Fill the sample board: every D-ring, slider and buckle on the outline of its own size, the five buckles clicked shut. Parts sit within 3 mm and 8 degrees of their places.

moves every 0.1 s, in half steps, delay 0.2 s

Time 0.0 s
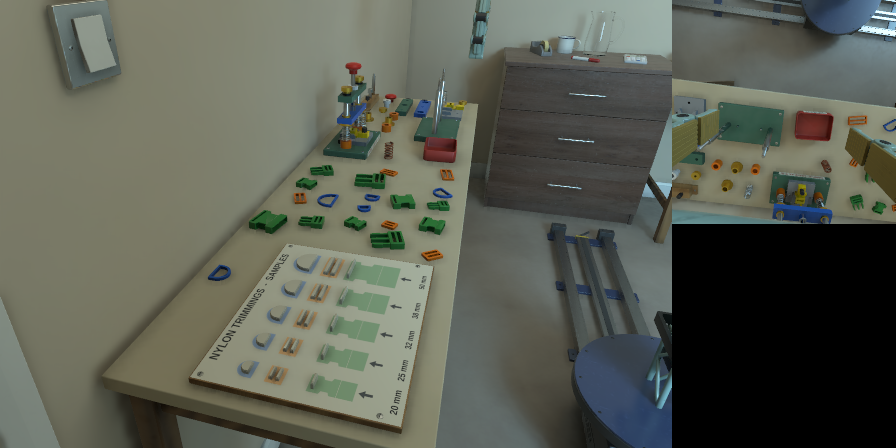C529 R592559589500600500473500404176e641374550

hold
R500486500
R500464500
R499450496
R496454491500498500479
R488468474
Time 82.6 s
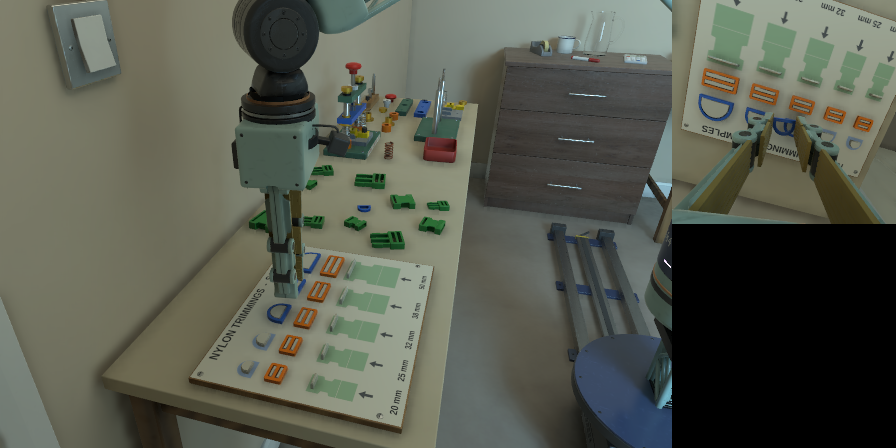C529 R484606397501600501485501401033e586481436

R480516455497506503500
R488512474497502503500
R494508489
hold
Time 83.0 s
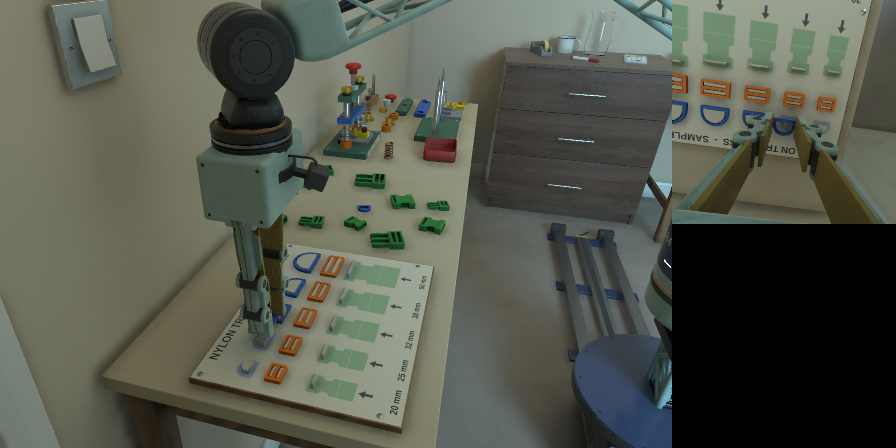C529 R478609382501600501474501404033e583495427

hold
hold
R500508500
R500516500
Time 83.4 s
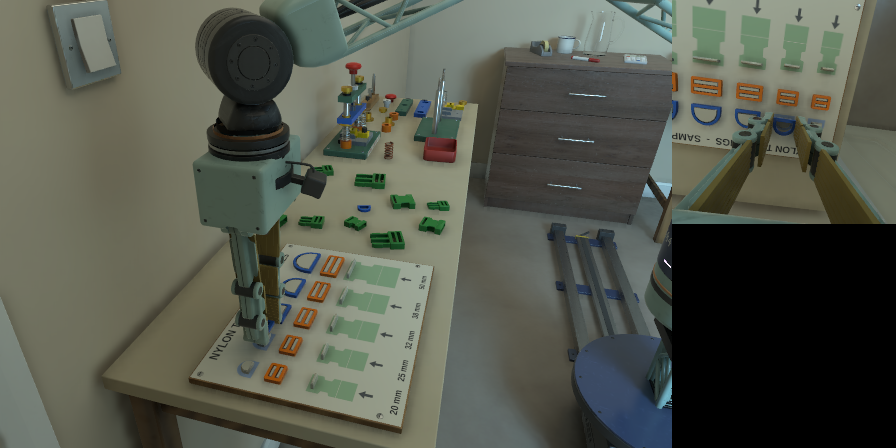C529 R477609380499600500474500404033e582496426

R500520500
R500516500
R500512500
R500510500
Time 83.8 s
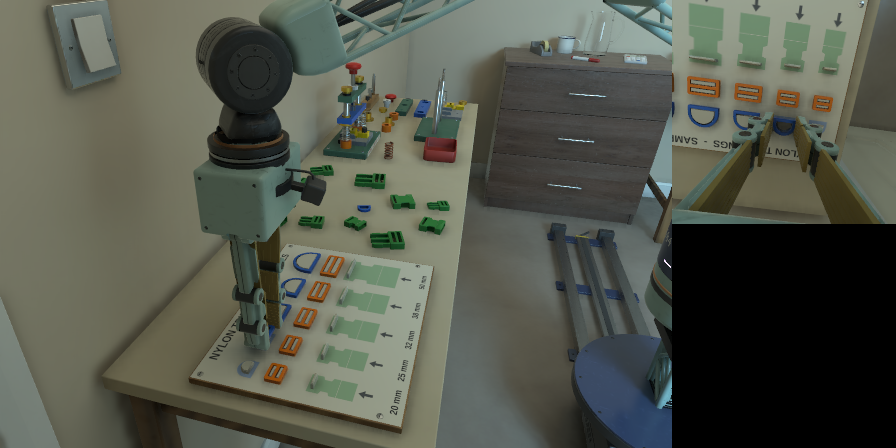C529 R477612380500600500474500404033e582497426

hold
R500502498500500500510
R500500498500500500506
hold
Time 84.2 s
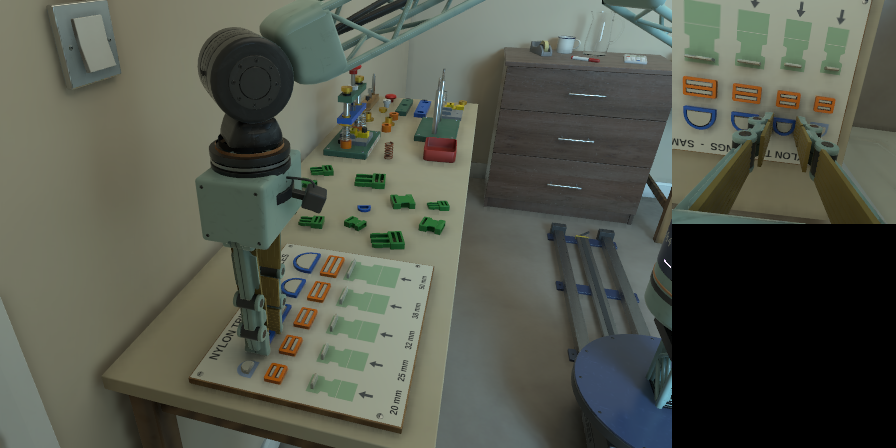C529 R477614380500600500474500404033e582498426

R500500502
hold
hold
hold
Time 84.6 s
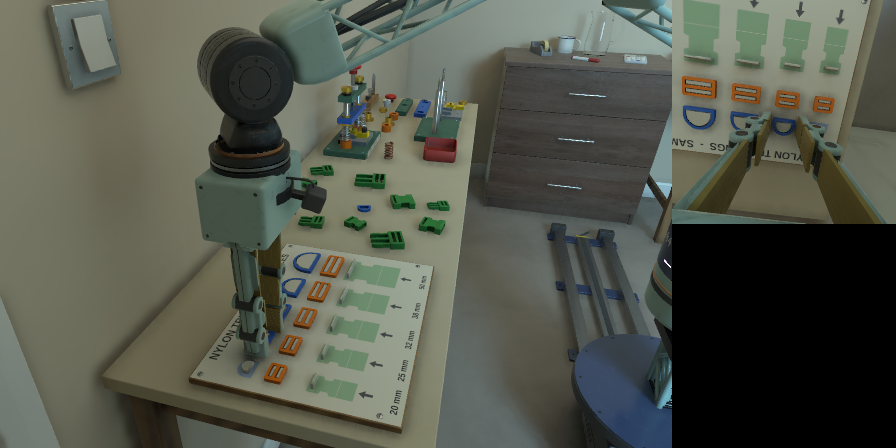C529 R477614380500600500474500404040e582498426

R500484500
R500466500
R503458505500496500500
R506468517500490500500
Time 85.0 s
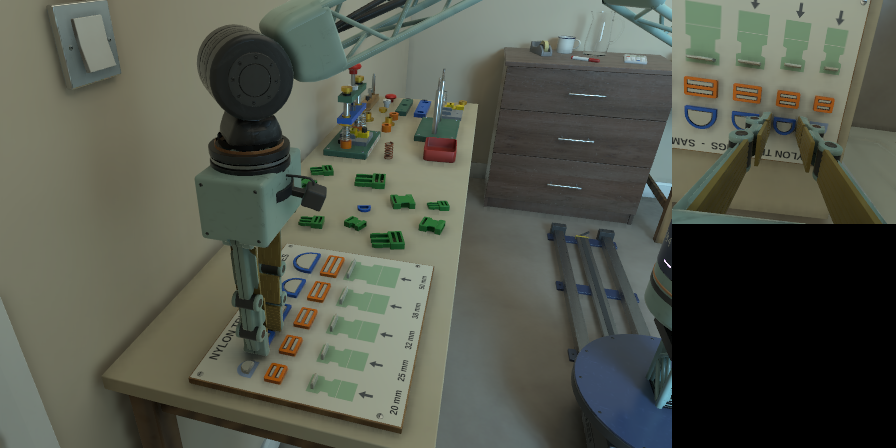C529 R477612380500600500474500404040e582497426

R515480540500480500500
R521486561500468500500
R530490583500456500500
R536498599502448498500
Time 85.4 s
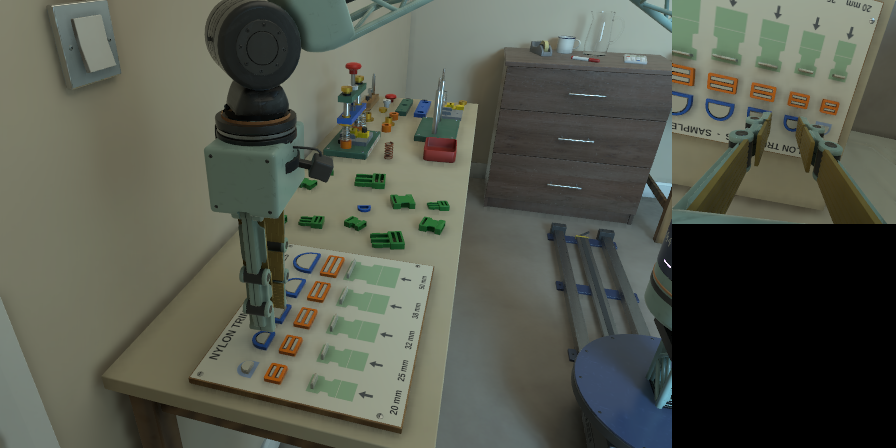C529 R479606386499600500484500401040e584490429

R540498608502444498500
R538498608502444498500
R540498608502444498500
R540498608502444498500
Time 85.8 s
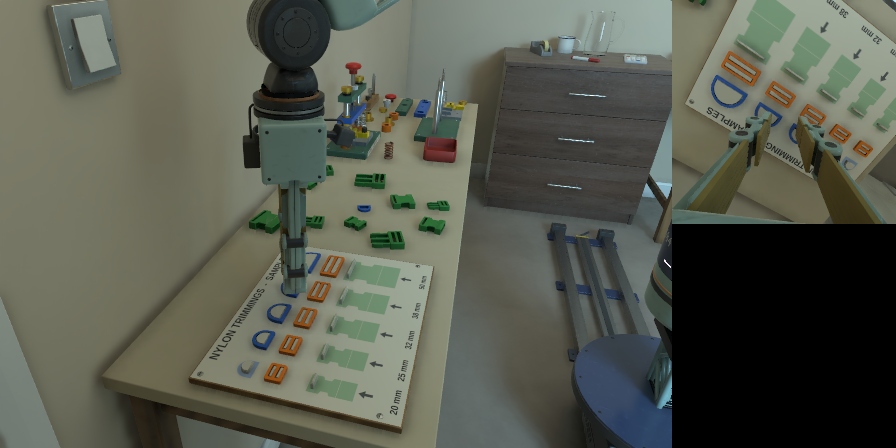C529 R487606407499600499523500403040e589474440

R540500610503444497500
R538498608503444497500
R540500608503444497500
R538498608504444499500
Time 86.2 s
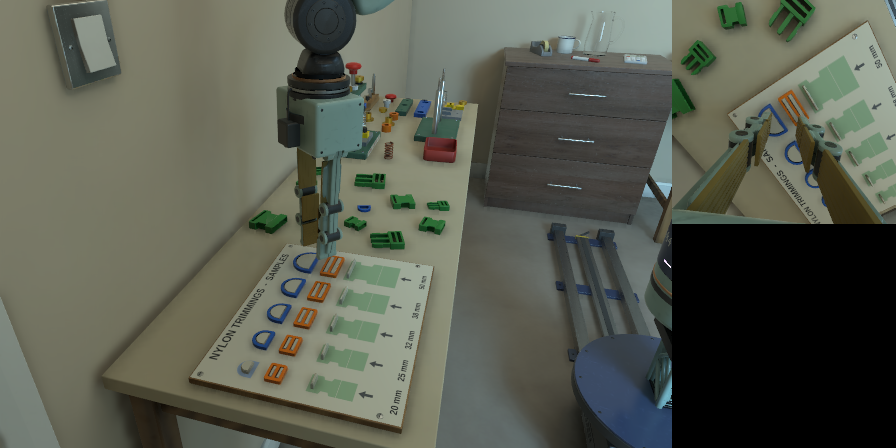C529 R495606430499600499560500420040e594462454

R540498608504444499500
R540500608503444497500
R538500608503444497500
R537502607503444497500
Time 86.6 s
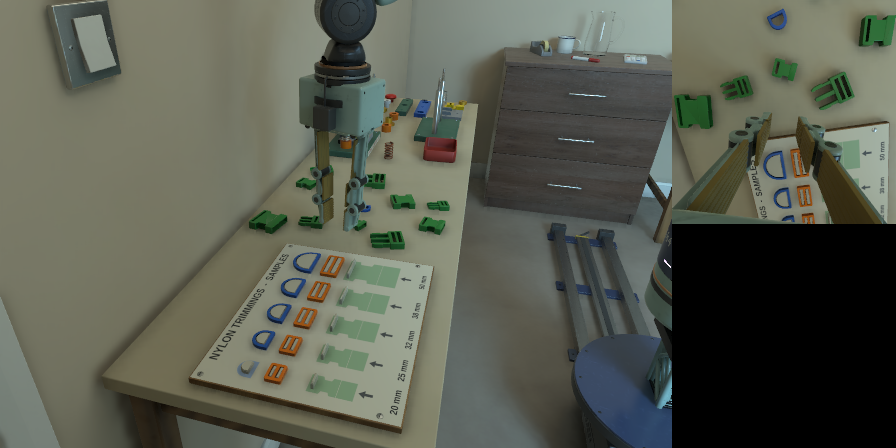C529 R503606452498600499587501451040e599453466

R537504605503450497500
R536508601502456498500
R531514585502470498500
R525516568504482499500
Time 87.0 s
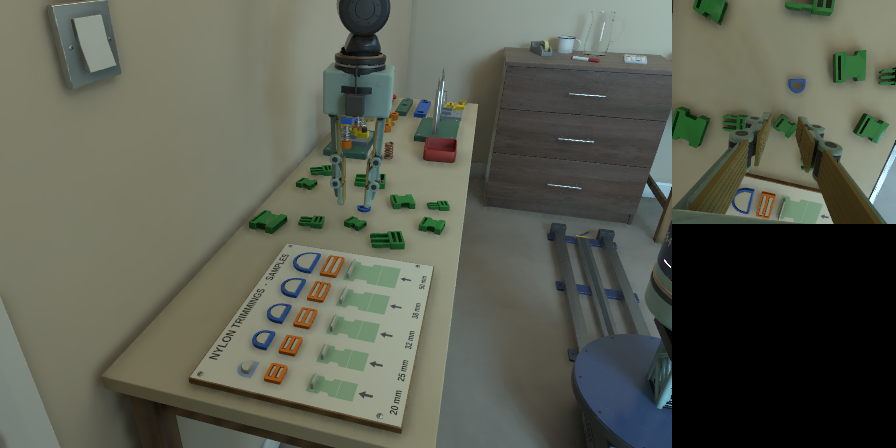C529 R511606475499600499599501488040e603447479

R514516546504492499500
R510512527
R503506512
hold
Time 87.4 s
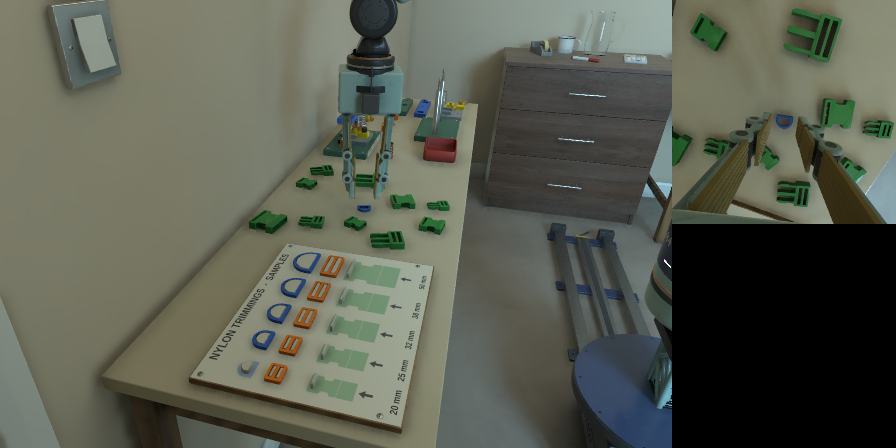C529 R516609488499600499600501501040e604446487

hold
hold
R500514498
R498526498
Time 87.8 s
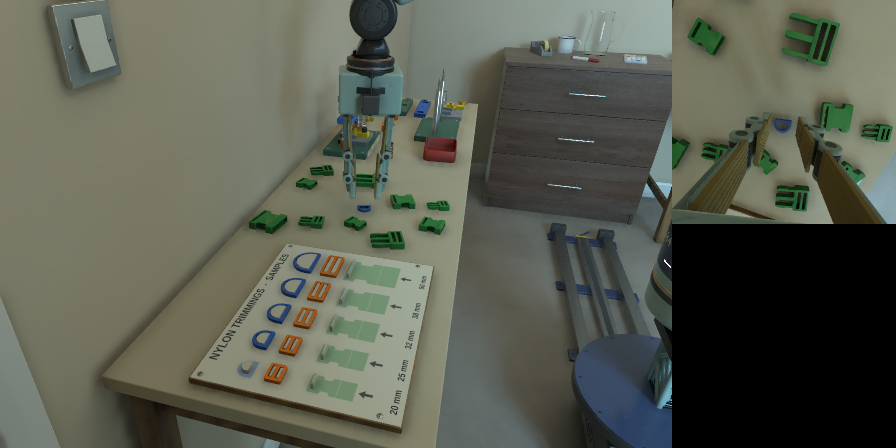C529 R516610489500600500600500501040e604446488

R498530500
R500524500
R500518500
R500512500
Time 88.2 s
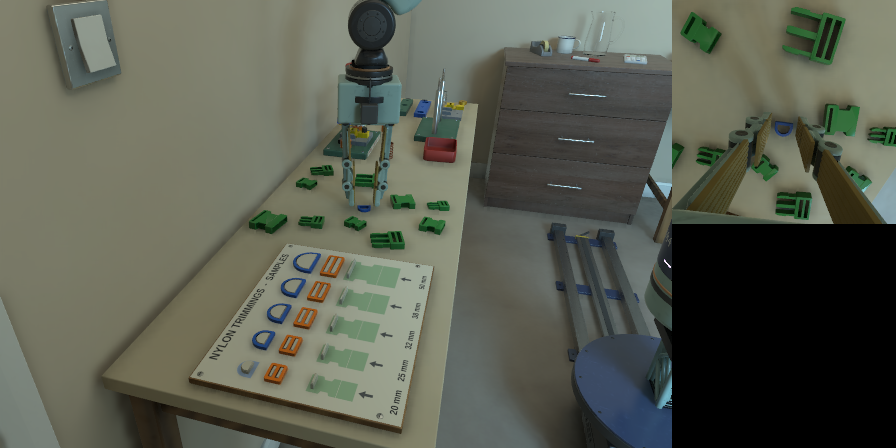C529 R516615489500600500600500500040e602448488

hold
hold
hold
R500500500500500500484
hold
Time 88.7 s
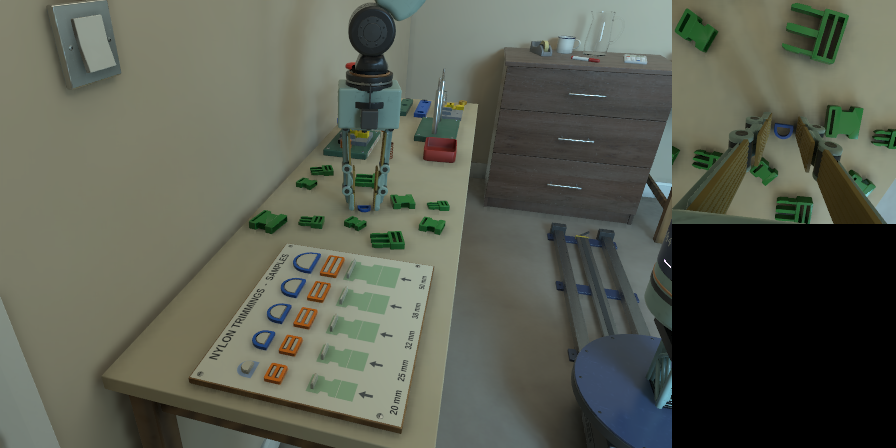C529 R516617489500600500600500500040e600449488

hold
hold
hold
hold
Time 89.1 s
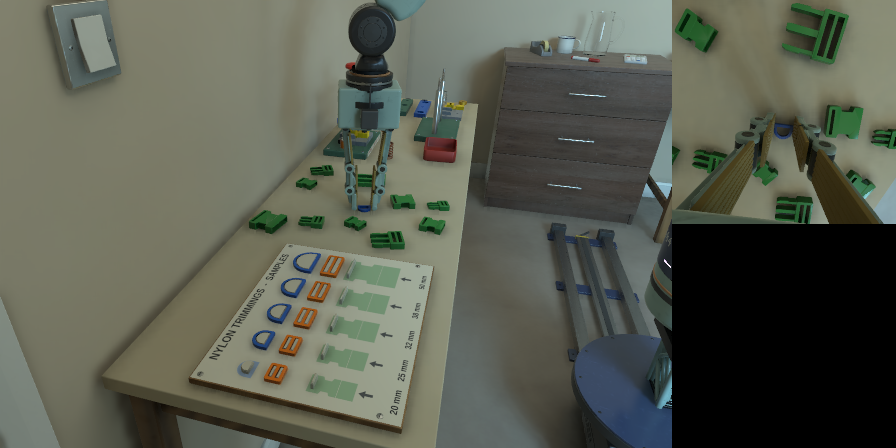C529 R516617489500600500600500500028e600449488

R500478500500500500493
R500458498500500500504
R498450492500504500500
R494462483500508498500
R488472462500518498500
